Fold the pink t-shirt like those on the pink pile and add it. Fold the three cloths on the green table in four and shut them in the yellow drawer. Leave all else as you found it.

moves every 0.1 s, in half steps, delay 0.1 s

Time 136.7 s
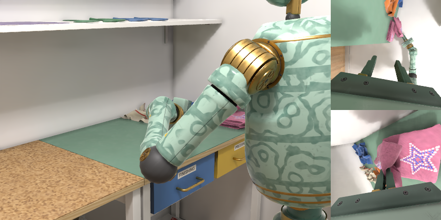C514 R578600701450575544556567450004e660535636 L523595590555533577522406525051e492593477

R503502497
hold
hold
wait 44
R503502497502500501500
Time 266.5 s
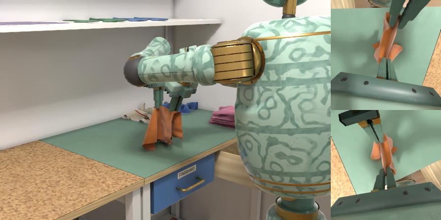C514 R505590600476591535582500557007e575565618 L491591619500600500418500442002e477546548

hold
hold
hold
hold
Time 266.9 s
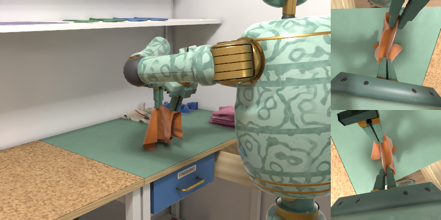C514 R505590600476591535582500557007e574565619 L491591619500600500418500442002e477546548

hold
hold
hold
hold
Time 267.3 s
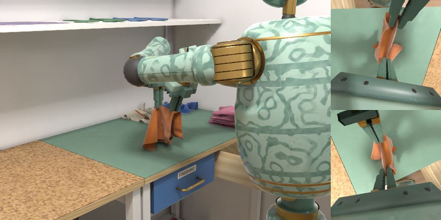C514 R505590600476591535582500557007e574565619 L491591619500600500418500442002e477546548

hold
hold
hold
L502506500
Re501490506 L502512500
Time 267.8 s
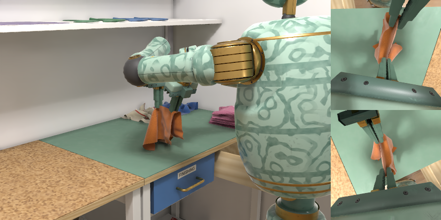C514 R505590600476591535582500557007e574565619 L491592619500600500418500442002e477546548

R500500500e500486510 L502520500
R500502502e500486510 L501526498
R500504500e502490508 L501530498
R498504500e501490506 L502528500
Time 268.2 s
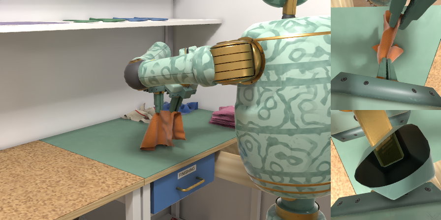C514 R505591600476591535582500557007e574562620 L491596619500600500418500442002e477549548

R498508500e501494506 L502528500
R498512500e503498505 L500528500
R498518500 L498530500
R498522500 L498528500
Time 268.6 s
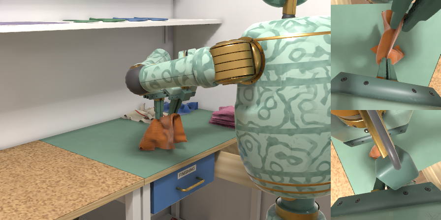C514 R504594601476591535582500557007e575561621 L491604619500600500418500442002e478554548

R498528500 L498526500
R498526500 L499524502
R500522502 L499520502
R500516502 L498512500
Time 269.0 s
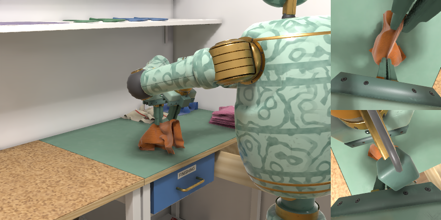C514 R503599601476591535582500557007e576564620 L491609619500600500418500442002e479556548

L500506500
hold
hold
hold
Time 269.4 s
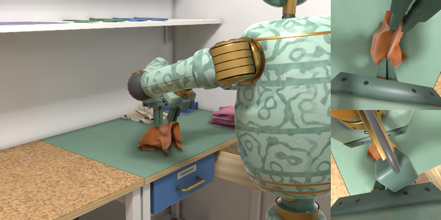C514 R503601602476591535582500557007e576566620 L490610620500600500418500442002e480557548

hold
hold
hold
hold
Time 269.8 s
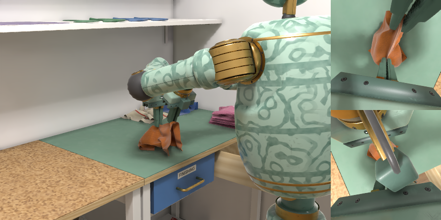C514 R503601602476591535582500557007e576566620 L490610620500600500418500442002e480557548

L500498500500500500513
hold
L502500500500500500515
hold
